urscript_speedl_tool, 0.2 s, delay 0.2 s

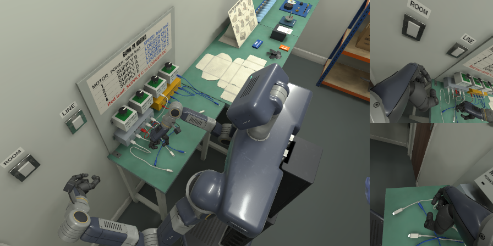R -103 1097 634, 10 98 -19, -94 3 -35, 12, tips 17 28 107, 18 66 108, 7 44 74, -10 41 66, -22 39 59. L -325 845 366, 37 48 79, 93 -26 -28, 11, tips 17 -28 106, 17 -66 108, 7 -43 74, -10 -40 66, -21 -39 60. Base. Camera 1216, 2 81 59, 100 -2 0

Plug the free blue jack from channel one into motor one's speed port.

speedl(in_tool([0.010, -0.146, 0.121, 0.25, 0.32, -1.21]), a=5) # right
rq_move(224) # right
set_thumb([0.000, 0.000, 0.000]) # right
set_index([0.000, 0.000, 0.000]) # right
set_middle([0.000, 0.000, 0.000]) # right
set_ring([0.000, 0.000, 0.000]) # right
set_little([0.000, 0.000, 0.000]) # right
speedl(in_tool([0.000, 0.000, 0.000, 0.00, 0.00, 0.00]), a=5) # left
rq_move(226) # left
set_thumb([0.000, 0.000, 0.000]) # left
set_index([0.000, 0.000, 0.000]) # left
set_middle([0.000, 0.000, 0.000]) # left
set_ring([0.000, 0.000, 0.000]) # left
set_little([0.000, 0.000, 0.000]) # left
set_base([0.000, 0.000, 0.00])
